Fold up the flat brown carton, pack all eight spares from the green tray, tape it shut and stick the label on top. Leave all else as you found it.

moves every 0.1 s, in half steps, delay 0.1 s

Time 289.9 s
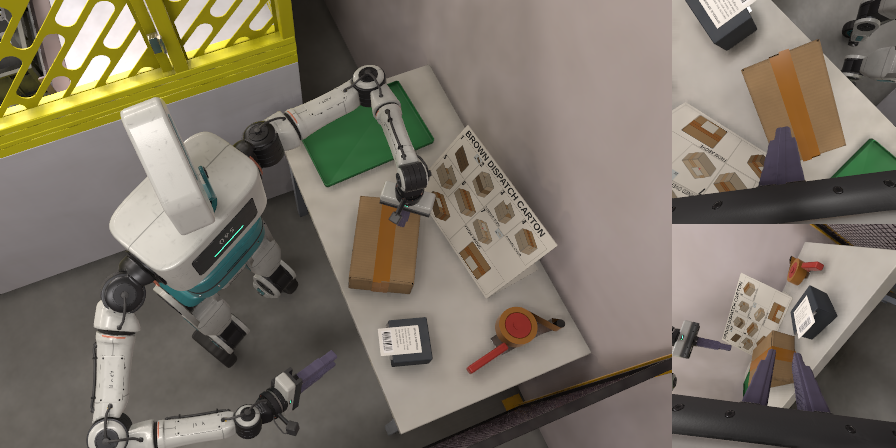C567 R485866310570538560489590457026e364827263 L534856401500600500405500531000e511799472

R464476471469482498500
R464476471469482498500
R464476471470482499500
R464476471470482499500
R464476471469484500500
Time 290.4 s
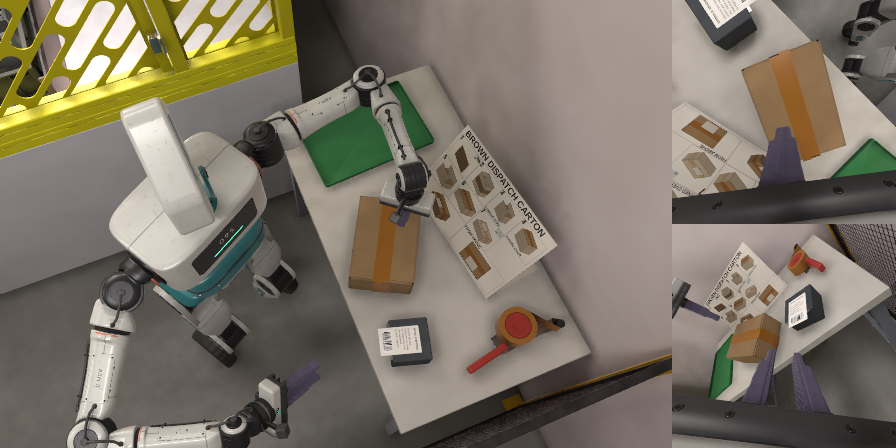C567 R475859302561554558500573431026e359817262 L534856401500600500405500531000e511799472

R466476469469486500500
R469480469469494500500
R473482471467504502500
R474482469467510502500
R476482468467514502500
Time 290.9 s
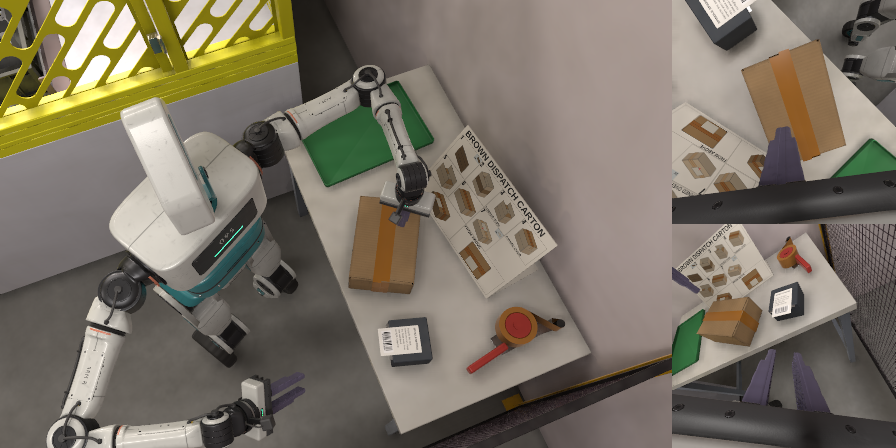C567 R467853293559570539501548412026e351810262 L534856401500600500405500531000e511799472

R476482468466514503500
R474480469468512505500
R473480468469512503500
R474480466467514502500
R474478466467514502500
